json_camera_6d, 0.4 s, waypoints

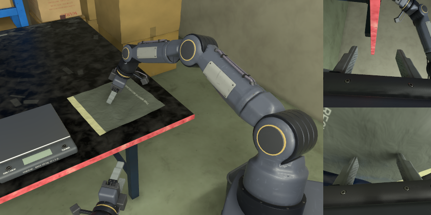R -206 -52 1206, -46 66 59, -12 61 -78, 70. L -128 208 903, 20 -60 78, 3 -79 -62, 70. Camera 1524, 3 -79 -62
{"right": {"position": [-0.206, -0.052, 1.206], "rotation": [0.879, 0.434, 0.200, -0.124, 0.612, -0.781], "gripper": 0.070}, "left": {"position": [-0.128, 0.208, 0.903], "rotation": [-0.980, -0.143, 0.136, 0.029, -0.787, -0.616], "gripper": 0.070}}

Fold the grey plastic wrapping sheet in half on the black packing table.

{"right": {"position": [-0.205, -0.051, 1.207], "rotation": [0.880, 0.431, 0.199, -0.124, 0.613, -0.781], "gripper": 0.070}, "left": {"position": [-0.128, 0.208, 0.904], "rotation": [-0.980, -0.143, 0.136, 0.029, -0.787, -0.616], "gripper": 0.070}}
